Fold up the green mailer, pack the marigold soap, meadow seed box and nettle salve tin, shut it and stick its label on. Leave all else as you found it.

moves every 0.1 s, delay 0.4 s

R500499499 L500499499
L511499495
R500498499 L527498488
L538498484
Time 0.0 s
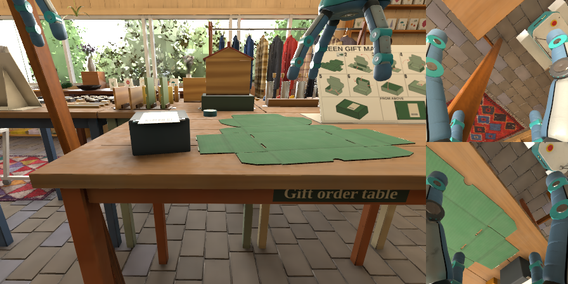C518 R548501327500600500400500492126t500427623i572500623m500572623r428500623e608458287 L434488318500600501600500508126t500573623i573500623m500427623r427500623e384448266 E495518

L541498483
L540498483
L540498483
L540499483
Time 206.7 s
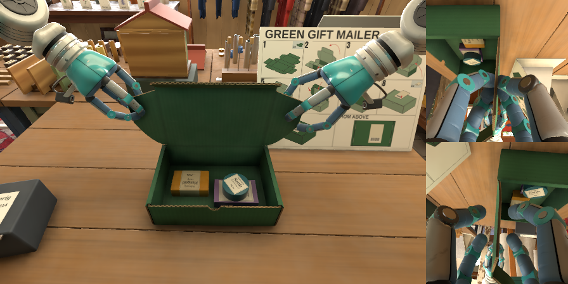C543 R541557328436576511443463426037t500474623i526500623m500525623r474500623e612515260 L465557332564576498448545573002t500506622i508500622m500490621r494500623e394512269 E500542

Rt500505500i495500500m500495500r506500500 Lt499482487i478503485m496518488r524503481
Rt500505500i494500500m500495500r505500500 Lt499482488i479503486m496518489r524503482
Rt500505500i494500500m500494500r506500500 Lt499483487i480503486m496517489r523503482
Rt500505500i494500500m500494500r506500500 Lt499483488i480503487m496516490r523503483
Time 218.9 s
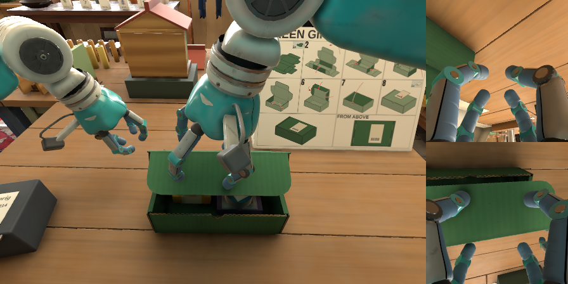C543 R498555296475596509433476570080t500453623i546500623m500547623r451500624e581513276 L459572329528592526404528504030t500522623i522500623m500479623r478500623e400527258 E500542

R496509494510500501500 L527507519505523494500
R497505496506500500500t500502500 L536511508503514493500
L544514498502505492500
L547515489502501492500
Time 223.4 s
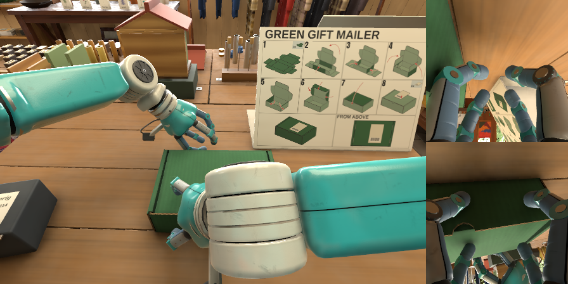C543 R495581290476584548432450553079t500454623i546500623m500546623r453500623e579527264 L498583340562578509435545562030t500522623i522500623m500479623r478500623e433520273 E500542

R526493517497477490500t500511500i488500500m500488500r512500500 L465492458515514521500
R525493516496477491500t500503499i495500499m500495499r505500499 L464494457515515522500
R525493516496477491500t500509497i487500496m500487496r513500496 L465495457515515522500
R526494517497477490500t500501500i498500500m500499500r501500500 L466495457515515522500
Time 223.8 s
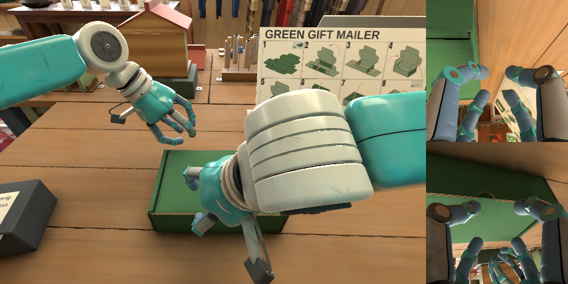C543 R502572293473588540417458537049t500469623i532500623m500532623r468500623e587518271 L484571332551585514435527571030t500522623i522500623m500479623r478500623e414523269 E500542

R525494517497476490500t500506498i491500497m500492497r508500497 L465494457515514522500e469495479
R525493516497476490500t500498502i503500502m500502502r498500502 L464494458515514522500
R525493516497477490500t500503499i495500499m500495499r505500499 L464496457515515522500
R525494516496477490500t500497501i504500502m500504502r496500502 L465496457515515522500
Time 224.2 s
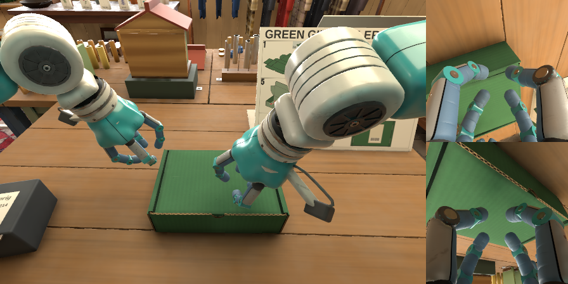C543 R513570299474593525404472507027t500479622i520500621m500520621r480500621e596503278 L468569315525593527450489586030t500522623i522500623m500479623r478500623e396522261 E500542

R525494517496477490500t500498501m500503501r497500501 L466497457515514522500
R525493516497476490500 L466498457515514522500
R525493516497476490500 L466499456515514522500
R524494516497477490500 L467499455516514522500
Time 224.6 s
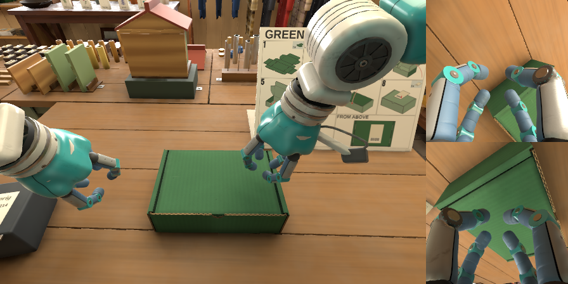C543 R524567306482597513404486475024t500481622i518500622m500518622r482500622e599490282 L451568297502589546478456587030t500522623i522500623m500479623r478500623e382519251 E500542

R523494514497478491500 L467499456516514522500
R514495509498486495500 L466500458516513522500
R505498503499495498500 L464502464516514522500
L459505480516514522500
